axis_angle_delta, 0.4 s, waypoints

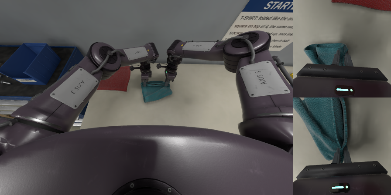R 548 -149 38, -20 11 -97, 98 1 -20, 9. L 548 13 37, -20 3 -98, 98 -1 -20, 13. Base. Head 0 63. Camera 120 -1 658, 45 0 -89, 0 -100 0

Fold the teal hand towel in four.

right position: 0.2 -0.1 0.3; rotation: 0.16 -0.99 0.02 0.4; gripper: 0.6
left position: 0.0 0.1 0.1; rotation: 0.09 -1.00 -0.03 0.4; gripper: 0.8
base: 0.0 0.0 0.0
head: 0.1 0.0
